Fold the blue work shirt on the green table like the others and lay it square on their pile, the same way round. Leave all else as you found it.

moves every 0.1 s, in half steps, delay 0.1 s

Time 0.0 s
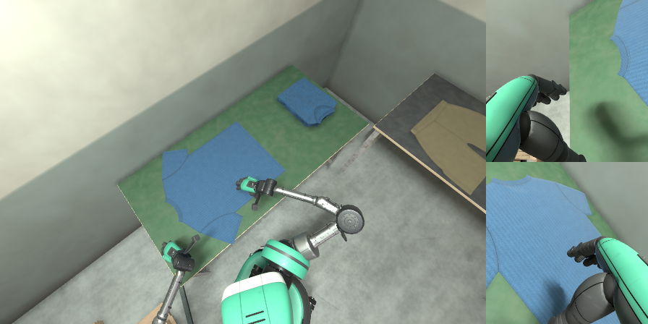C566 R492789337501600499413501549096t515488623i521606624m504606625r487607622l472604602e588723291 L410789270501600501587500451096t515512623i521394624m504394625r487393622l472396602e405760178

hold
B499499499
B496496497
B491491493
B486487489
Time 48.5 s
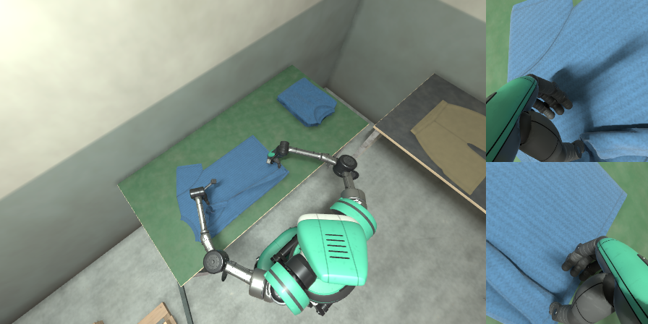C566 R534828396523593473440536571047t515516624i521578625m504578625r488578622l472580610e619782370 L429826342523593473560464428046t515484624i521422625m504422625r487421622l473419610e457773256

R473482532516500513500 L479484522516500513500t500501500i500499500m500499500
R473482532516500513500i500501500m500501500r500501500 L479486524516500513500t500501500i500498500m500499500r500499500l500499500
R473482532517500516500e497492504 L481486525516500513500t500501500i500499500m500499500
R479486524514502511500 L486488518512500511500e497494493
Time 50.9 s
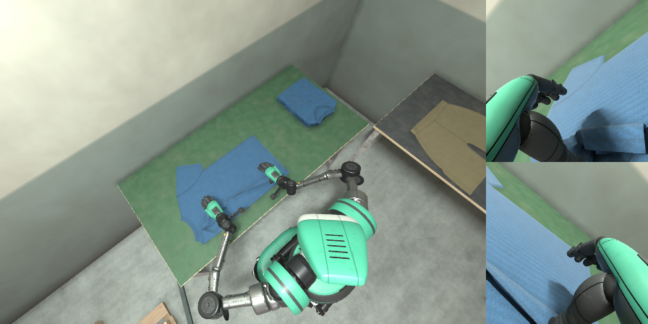C566 R518824373471589535443455569096t515488623i521605624m504606625r487607622l472603603e629793363 L445821330471589535557545432096t515512623i521394624m504394625r487393622l473399604e455777213

R501514484514498511500 L515520487512500511500
R501520494509500508500 L507528493509500508500
R500522500505500505500 L502530498506500503500
R500520500504500503500 L500524500504500503500
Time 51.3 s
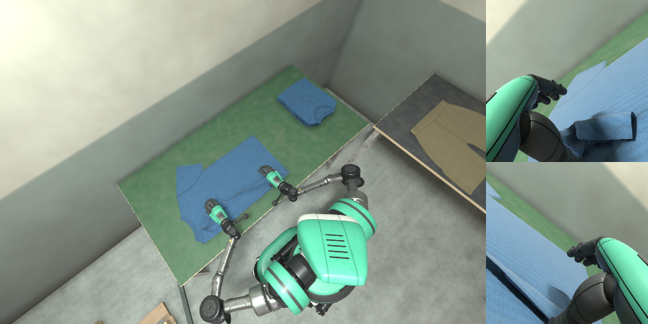C566 R518827371466584541446446565096t515488623i521606624m504606625r487607622l472604602e630796361 L447826328466585541554553435096t515512623i521394624m504394625r487393622l473399604e456780211

R500512500 L500512500
L500504498
hold
hold
hold
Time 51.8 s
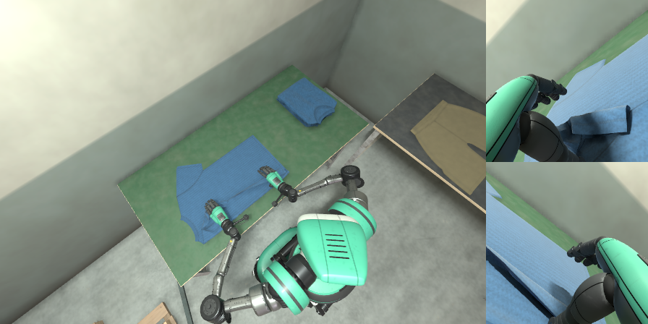C566 R518829371465584542446446564096t515488623i521606624m504606625r487607622l472604602e631796361 L447828328465584542554554436096t515512623i521394624m504394625r487393622l473399604e456781211

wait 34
R501500504 L497500504
R502500509e503490505 L497500507
R503500515 L494500509
R504500519 L492500511
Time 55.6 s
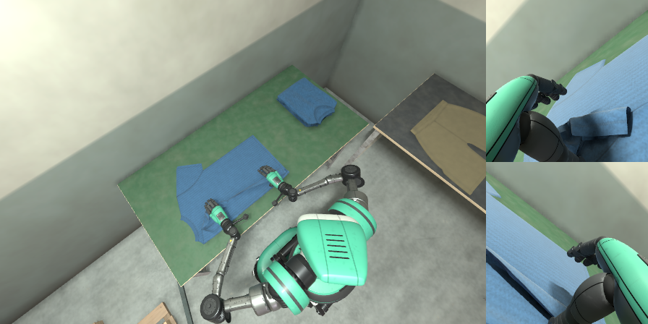C566 R518829373465584542446446564096t515488623i521606624m504606625r487607622l472604602e631795361 L446828329465584542554554436096t515512623i521394624m504394625r487393622l473399604e456781212

R505500525 L489500514
R505500527 L488500518
R504500529 L488500518
R506500530 L488500518
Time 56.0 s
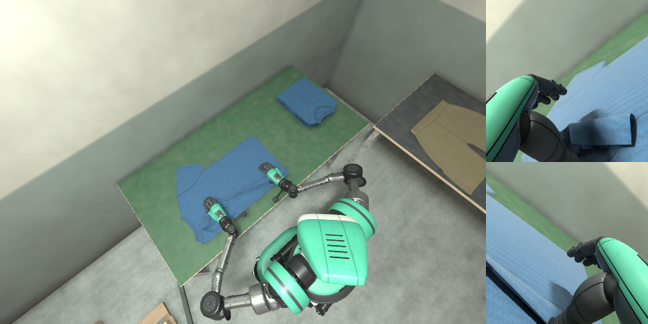C566 R519829379465584542446446564096t515488623i521606624m504606625r487607622l472604602e633793362 L443828333465584542554554435096t515512623i521394624m504394625r487393622l473399604e456782215

R506500530 L488500518
R507500528 L489500516
R508500530 L487500516
R510498531 L489498516
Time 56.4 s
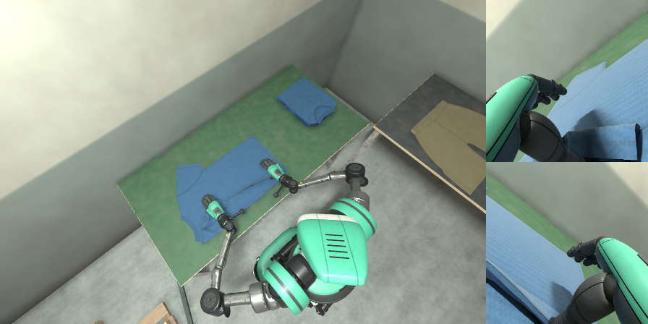C566 R521830385465584542446446564096t515488623i521606624m504606625r487607622l472604602e635791362 L441828337465584542554554435096t515512623i521394624m504394625r487393622l473399604e455783218

R509498528 L489498516
R509500528 L489498516e497496516
R506500530 L487500516
R504498529 L487500516
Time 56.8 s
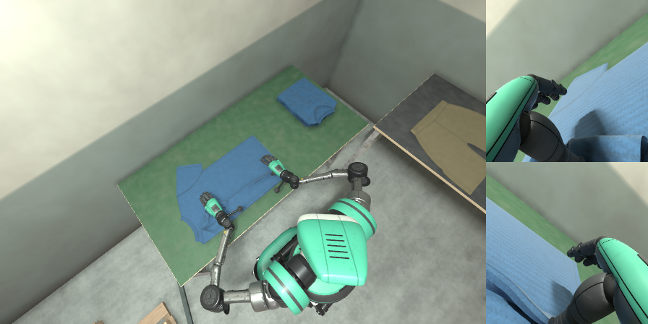C566 R523830392465584542446446564096t515488623i521606624m504606625r487607622l472604602e637789362 L438828340465584542554554436096t515512623i521394624m504394625r487393622l473399604e455783221

R502498529 L484500517
R501498527 L484498517
R499498528 L484498519
R497498528 L482500519
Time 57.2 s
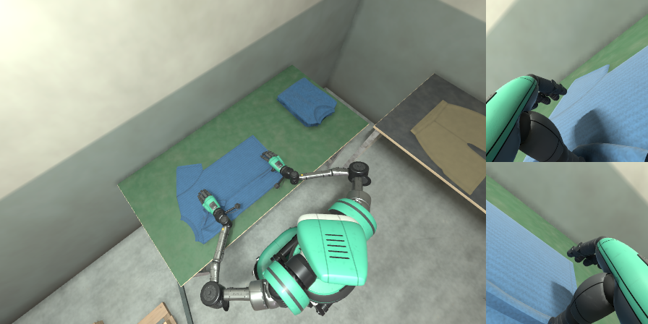C566 R523830398465584542446446564096t515488623i521606624m504606625r487607622l472604602e638788362 L435828344465584542554554436096t515512623i521394624m504394625r487393622l473399604e455784225

R495498527 L482500519
R493496527e491494506 L480498520
R492496529e489494506 L477498522
R490496529e489498506 L478498520
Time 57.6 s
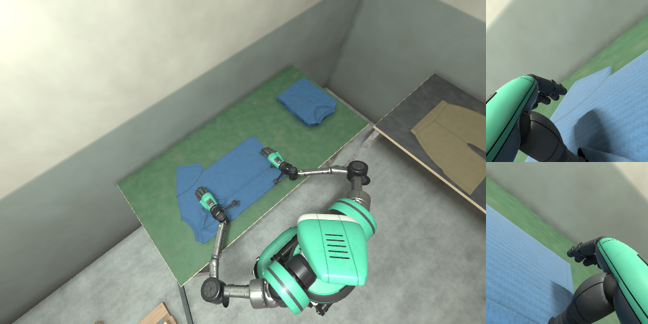C566 R521829404465584542446446564096t515488623i521606624m504606625r487607622l472604602e636787363 L430828349465584542554554436096t515512623i521394624m504394625r487393622l473399604e455784229

R491498525e489500504 L480498517
R492498519 L485498515
R493496515 L488496512
R496498509 L492500509
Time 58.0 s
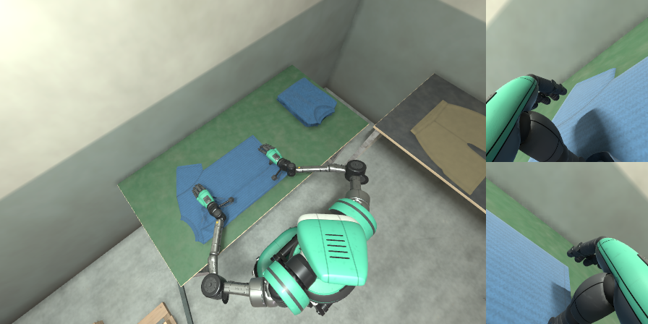C566 R519829409465584542446446564096t515488623i521606624m504606625r487607622l472604602e634787364 L426828352465584542554554436096t515512623i521394624m504394625r487393622l473399604e455784232

R497498506
hold
L498498500
hold
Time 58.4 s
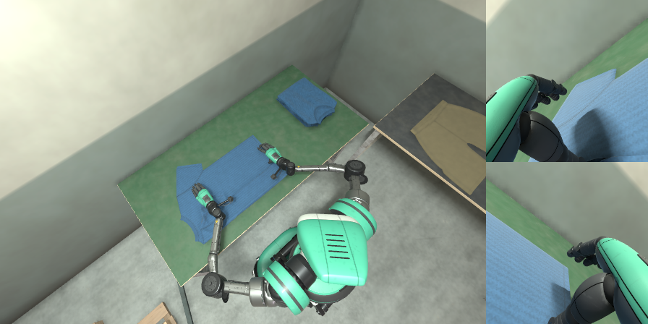C566 R519829410465584542446446564096t515488623i521606624m504606625r487607622l472604602e633787364 L426828353465584542554554436096t515512623i521394624m504394625r487393622l473399604e455784233

hold
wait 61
R500498500 L496500497
R500496502 L491500494
R497494504 L485500493
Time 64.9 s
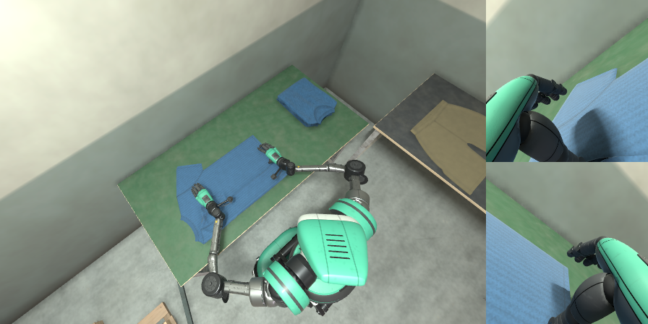C566 R519828410465584542446446564096t515488623i521606624m504606625r487607622l472604602e633787364 L425828353465584542554555436096t515512623i521394624m504394625r487393622l473399604e455784232

R495492505 L481500494
R495490507 L474500495
R494488509 L471500494
R492486511498500500500 L469500494
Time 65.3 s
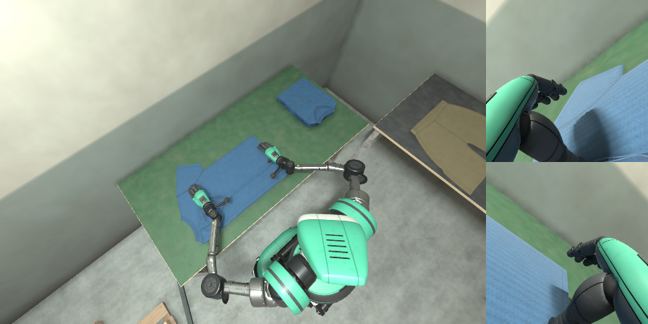C566 R517827411465584542446446564096t515488623i521606624m504606625r487607622l472604602e632787365 L419828351465584542554554436096t515512623i521394624m504394625r487393622l473399604e455784232

R491486513496500497500 L468498496
R491484517494500497500 L465498499e497490506
R490484518493500495500 L467500504
R490484520493500493500 L468500506
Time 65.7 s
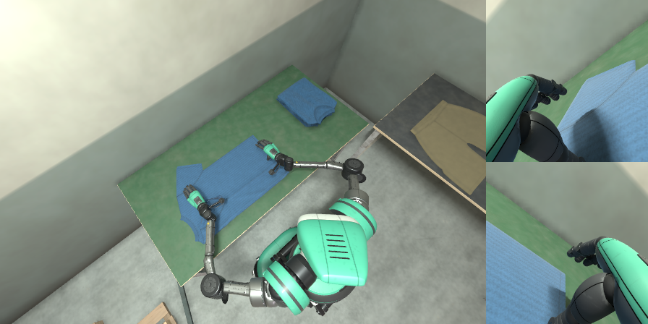C566 R515824415468587538445450566096t515488623i521606624m504606625r487607622l472604602e629785366 L412828351465584542554555436096t515512623i521394624m504394625r487393622l473399604e454782233

R490486520493500493500 L470500506
R490488522493500495500 L469498510
R487490524493500497500 L469496512
R485490526495500495500 L472494517
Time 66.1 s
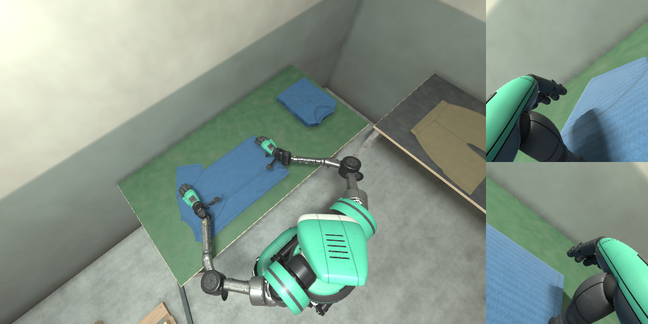C566 R513821419472590533442456569096t515488623i521606624m504606625r487607622l472604602e625783368 L406828354465584542554554436096t515512623i521394624m504394625r487393622l473399604e455782237

R485492526495500495500 L474494517
R485496526493500495500 L480494519498500498500
R484498528493502495500 L482490519494500497500
R482500527493502495500e468488508 L486482522491500494500
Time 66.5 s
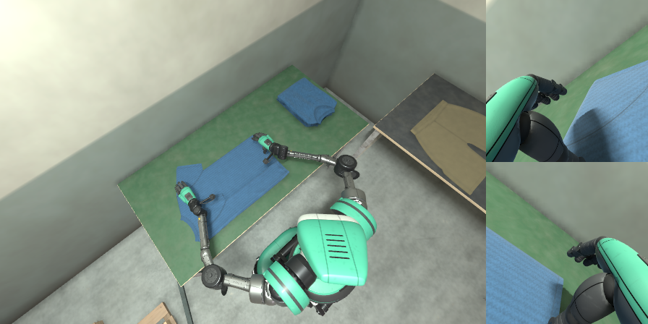C566 R510821425476593529441462571096t515488623i521606624m504606625r487607622l472604602e618782370 L401826358466585540554552435096t515512623i521394624m504394625r487393622l473399604e455780243

R483502525493500495500 L486478522488498489500
R485502524495500495500 L488480518486498489500
R488502520496500497500 L491478515488500489500e503456537
R489502514496500497500 L494482511489500492500
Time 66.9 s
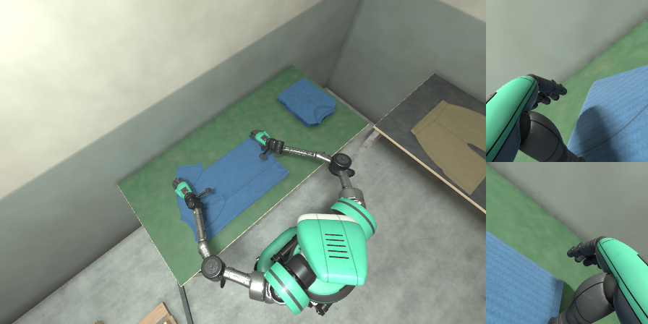C566 R506822430479595525439468573096t515488623i521606624m504606625r487607622l472604602e612780371 L398823362473591532558542430096t515512623i521394624m504394625r487393622l473399604e455772251

R494502511 L497484507493500495500
R497500506 L501494504
R500498502500500500500 L500498502498500498500
hold
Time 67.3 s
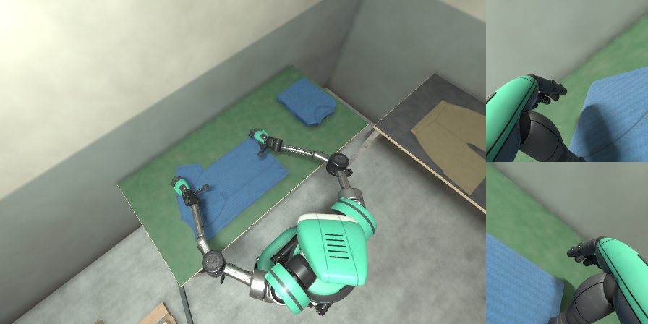C566 R505822432480595524439469573096t515488623i521606624m504606625r487607622l472604602e609780371 L398821363476593529559537429096t515512623i521394624m504394625r487393622l473399604e456769254

hold
L500498498
hold
hold
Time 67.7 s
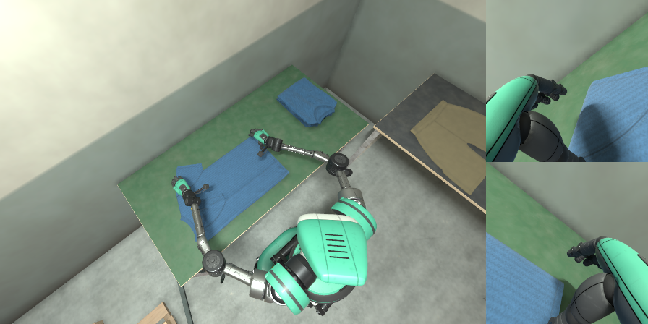C566 R505822432480595524439469573096t515488623i521606624m504606625r487607622l472604602e609780371 L398821363476593529560537429096t515512623i521394624m504394625r487393622l473399604e456769254

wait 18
B501500500
B504500500
B510499500
B517499500
R497504504 B523499500
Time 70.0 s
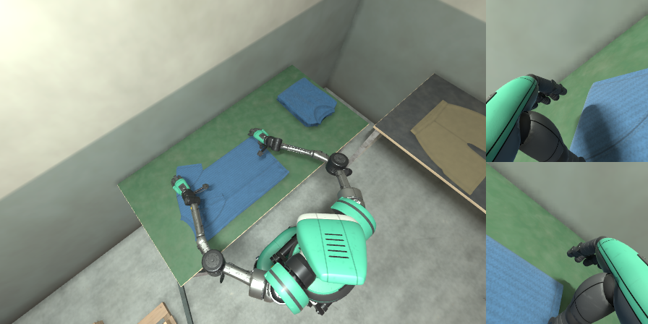C566 R504821434480595524439469573096t515488623i521606624m504606625r487607622l472604602e607780374 L397820365476593529559538429096t515512623i521394624m504394625r487393622l473399604e453769258

B528499501
B531498501
B532498500
B533498500
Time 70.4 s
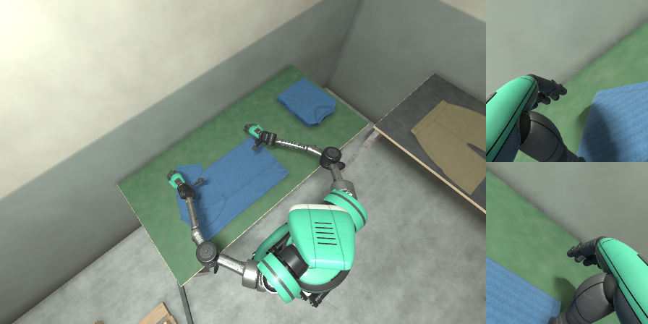C566 R496822444480595524439469573096t515488623i521606624m504606625r487607622l472604602e599780385 L389821375476593529560537429096t515512623i521394624m504394625r487393622l473399604e446769268

B532499501
B529499501
B526499500
B521499500
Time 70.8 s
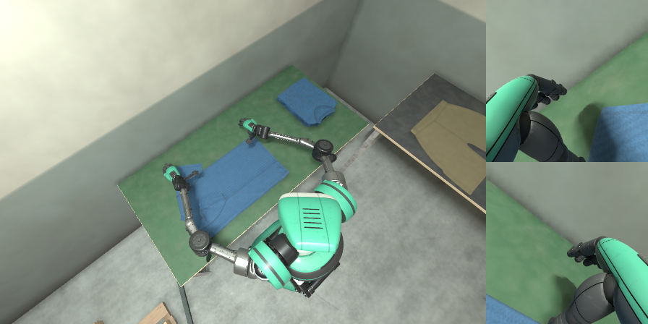C566 R486822456480595523439469573096t515488623i521606624m504606625r487607622l472604602e591780395 L379821386476593529560537429096t515512623i521394624m504394625r487393622l473399604e438769278

B515499500
B508499500
hold
hold
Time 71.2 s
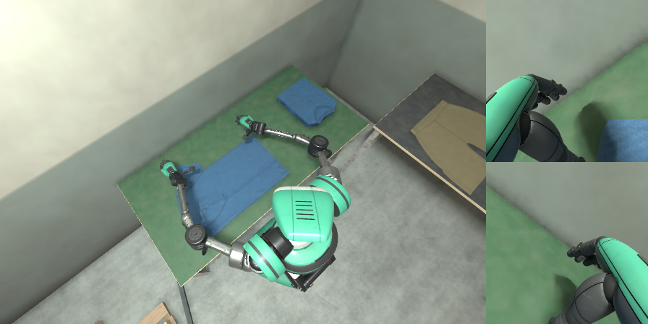C566 R484822459480595523439469573096t515488623i521606624m504606625r487607622l472604602e589780398 L377821390476593528560537429096t515512623i521394624m504394625r487393622l473399604e436769281

hold
hold
hold
hold
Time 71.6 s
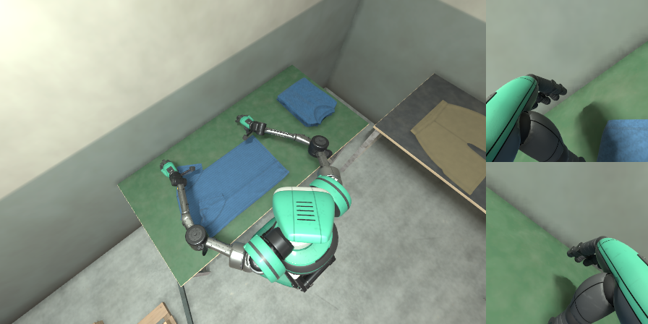C566 R484822459480595524439469573096t515488623i521606624m504606625r487607622l472604602e589780398 L377821389476593529560537429096t515512623i521394624m504394625r487393622l473399604e436769281

hold
hold
R503500496t500501500r500498500l500499500 L502500500498500500500t500499500i500501500m500501500r500501500l499497499
R505504495498500498500t500506502i500497501m500498500r500496500l500498501 L506502501498500498500t500497501i500502501m500503500r500503500l499499499
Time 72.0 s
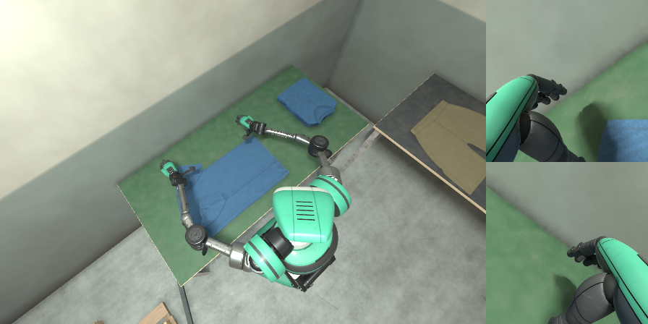C566 R484822459480595524439469573096t515488623i521606624m504606625r487607622l472604602e589780398 L377821389476593528560537429096t515512623i521395624m504394625r487393622l473399604e436769281

R510506492496500497500t500502501i500498501r500498500l500499500 L508504502496500497500
R512506488494500497500t500508502i500498501r500495500l500497502 L510506500495500495500t500495501i500504501m500502500r500502500
R515510487495500495500t500515502i500495501m500497500 L514508503493500495500t500495501i500503501r500503500l500502501
R516512483495500495500t500504500i500496500m500495500l500499501 L516510503491500494500t500490502i500505501m500502500r500506500l500504503
